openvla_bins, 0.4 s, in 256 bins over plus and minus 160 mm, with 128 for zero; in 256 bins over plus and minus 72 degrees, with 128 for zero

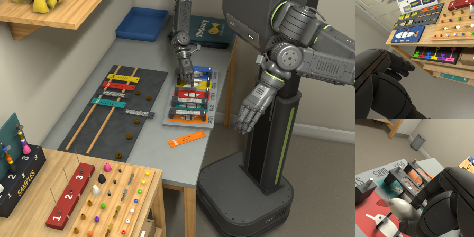R 62 -154 1766, 14 85 51, 12 49 -86, 11, tips 13 22 105, 13 53 105, 5 38 53, -9 36 47, -18 35 43. L 208 3 1120, 2 74 67, 77 -44 46, 81, tips 13 10 103, 18 -89 104, 3 -90 105, -11 -90 102, -24 -88 86. Base. Camera 1963, -2 -74 -67

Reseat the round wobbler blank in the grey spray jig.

128 131 130 141 137 145 0 128 128 128 128 128 128 128 128 128 128 128 128 128 128 128 128 128 128 128 128 128 255 128 128 128 128 128 128 128 128 128 128 128 128 128 128 128 128 128 128
